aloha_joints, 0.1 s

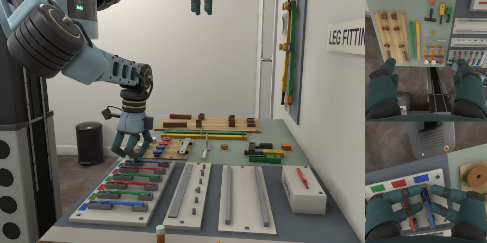R joints 43 44 -91 118 48 -78 2, 268 -116 14, -9 2 -100, 23 97 0, 12, tips 19 -14 109, 19 14 109, -19 14 109, -19 -14 109. L joints 114 39 -92 102 -69 99 -25, 434 125 409, 0 0 -100, 0 -100 0, 112, tips 19 66 131, 19 -66 131, -19 -66 131, -19 66 131. Torso joints 800. Base. Camera 515 -957 316, -13 97 -23, 99 13 -1
[1.994, 0.675, -1.600, 1.786, -1.196, 1.728, -0.434, 1.00, 0.019, 0.066, 0.131, 0.019, -0.066, 0.131, -0.019, -0.066, 0.131, -0.019, 0.066, 0.131, 0.742, 0.765, -1.592, 2.067, 0.836, -1.359, 0.040, 0.10, 0.019, -0.014, 0.109, 0.019, 0.014, 0.109, -0.019, 0.014, 0.109, -0.019, -0.014, 0.109, 0.800, 0.000, 0.000, 0.000]

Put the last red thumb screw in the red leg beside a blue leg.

[1.994, 0.674, -1.600, 1.785, -1.196, 1.728, -0.435, 1.00, 0.019, 0.066, 0.131, 0.019, -0.066, 0.131, -0.019, -0.066, 0.131, -0.019, 0.066, 0.131, 0.761, 0.768, -1.541, 2.047, 0.889, -1.373, 0.083, 0.14, 0.019, -0.016, 0.109, 0.019, 0.016, 0.109, -0.019, 0.016, 0.109, -0.019, -0.016, 0.109, 0.800, 0.000, 0.000, 0.000]
